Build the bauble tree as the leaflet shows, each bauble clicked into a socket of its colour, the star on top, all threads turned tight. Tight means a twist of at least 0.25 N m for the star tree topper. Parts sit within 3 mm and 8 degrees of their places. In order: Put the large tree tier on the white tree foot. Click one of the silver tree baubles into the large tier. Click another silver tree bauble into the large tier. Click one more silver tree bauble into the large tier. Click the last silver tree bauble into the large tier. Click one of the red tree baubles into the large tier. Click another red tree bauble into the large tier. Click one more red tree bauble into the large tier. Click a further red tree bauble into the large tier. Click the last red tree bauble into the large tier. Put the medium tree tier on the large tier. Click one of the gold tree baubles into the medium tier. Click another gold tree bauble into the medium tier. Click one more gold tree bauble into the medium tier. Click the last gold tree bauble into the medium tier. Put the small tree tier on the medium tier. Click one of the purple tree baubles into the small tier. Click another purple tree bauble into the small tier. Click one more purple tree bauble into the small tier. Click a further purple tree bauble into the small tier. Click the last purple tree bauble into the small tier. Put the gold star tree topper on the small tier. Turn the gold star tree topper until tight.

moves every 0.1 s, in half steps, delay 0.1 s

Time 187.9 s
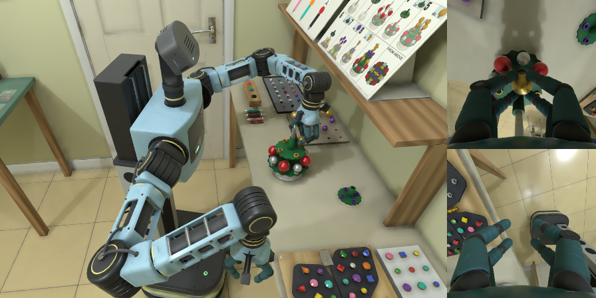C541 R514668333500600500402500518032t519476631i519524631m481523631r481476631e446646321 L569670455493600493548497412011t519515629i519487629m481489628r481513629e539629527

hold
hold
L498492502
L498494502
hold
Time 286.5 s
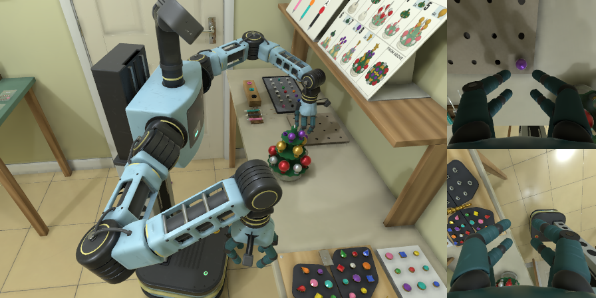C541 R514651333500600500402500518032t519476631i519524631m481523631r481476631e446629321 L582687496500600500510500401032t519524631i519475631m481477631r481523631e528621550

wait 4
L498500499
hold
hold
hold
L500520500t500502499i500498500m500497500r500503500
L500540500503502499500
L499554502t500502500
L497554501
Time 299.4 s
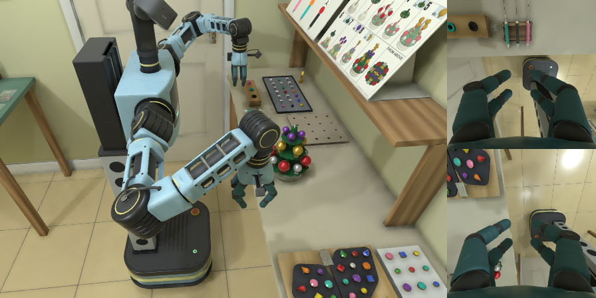C541 R518651372499600500400499494032t519476631i519524631m481523631r481476631e455629348 L515654537500600500507500400032t519524631i519476631m481476631r481524631e458614597

B440542583
B439542583
B441541582
B443540580
B446538576
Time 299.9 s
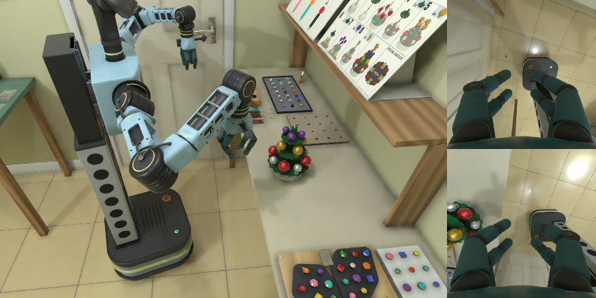C541 R508651424500600499407500463032t519476631i519524631m481523631r481476631e456629378 L452654580500600499539499408032t519524631i519476631m481476631r481524631e386614617

B450535570
B455532562
B461528554
B468524545
B476519535
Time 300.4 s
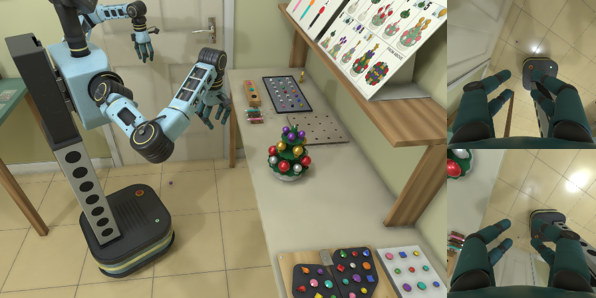C541 R489650459500600499419500442032t519476631i519524631m481523631r481476631e451629402 L398654597500600499559499420032t519524631i519476631m481476631r481524631e326614618

B483514525
B491507514
hold
hold
hold
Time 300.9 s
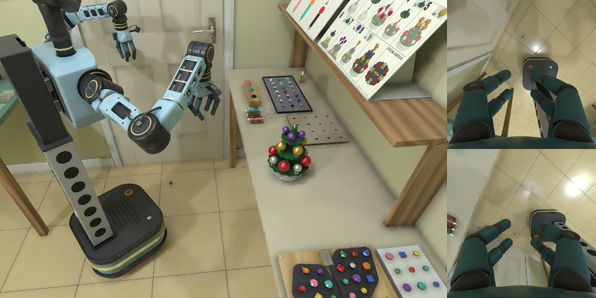C541 R482650470500600499424500435032t519476631i519524631m481523631r481476631e448629410 L380654600501600499566499425032t519524631i519476631m481476631r481524631e307614615

hold
hold
hold
R498502501 L498502501
R500510500e501508502 L500510500e502510499
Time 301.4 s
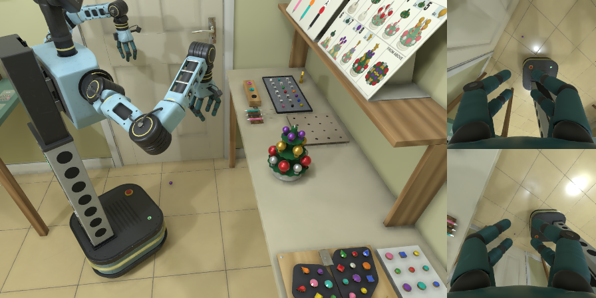C541 R482651469500600500424500436032t519476631i519524631m481523631r481476631e448629410 L381654600500600499566499424032t519524631i519476631m481476631r481524631e307614615

R499518498e501518502 L499518498e500516500
R498526499e501528502 L498526499e502528499
R498532499e501534502 L498532499e502536501
R498542499e500542500 L498542499e502544501
R498550501e500546500 L498550501e500548500
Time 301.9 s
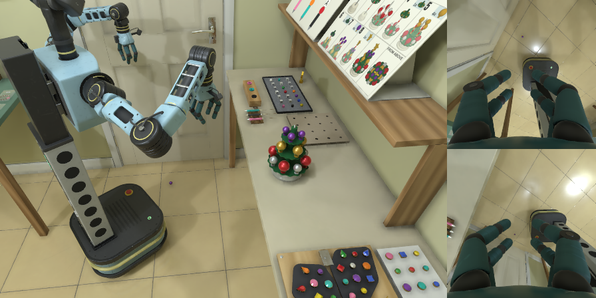C541 R483655469500600500424500436032t519476631i519524631m481523631r481476631e448633410 L381658600500600499566500424032t519524631i519476631m481476631r481524631e307618615

R498558501e500554500 L498560501e500554500
R498566499e498558499 L498566501e500560500
R498564499e499560498 L498564499e500560500
R498562499e500560500 L498562499e500560500
R498558501e501560502 L498560499e500560500
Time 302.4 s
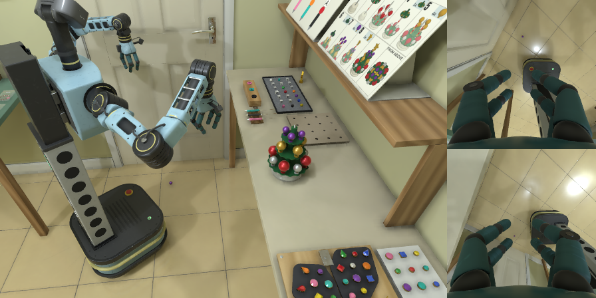C541 R483667469500600500423500436032t519476631i519524631m481523631r481476631e448643409 L381670600500600499566500424032t519524631i519476631m481476631r481524631e307629615

R498556501e502558501 L498558501e502560499
R498558501e500558500 L498560501e502560501
R498552499e500552500 L498552501e502554499
R498552499e500554500 L498552499e502554499
R498558499e500558500 L498556499e500558500
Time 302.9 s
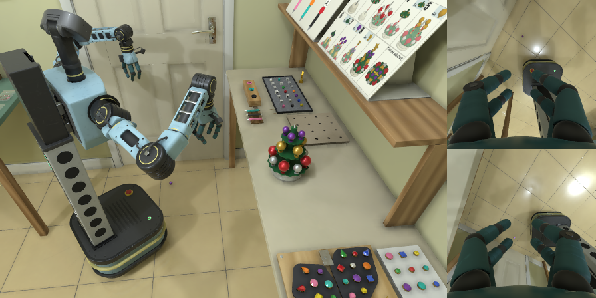C541 R483678470500600500423500436032t519476631i519524631m481523631r481476631e448655409 L381682600500600499566500424032t519524631i519476631m481476631r481524631e307641615

R498558499e501560502 L498558499e502560499
R498560501e501560502 L498560501e502560499
R498558501e501560502 L498560501e502560499
R498560501e501560502 L498562499e502562499
R499562498e500562500 L499562498e502562501
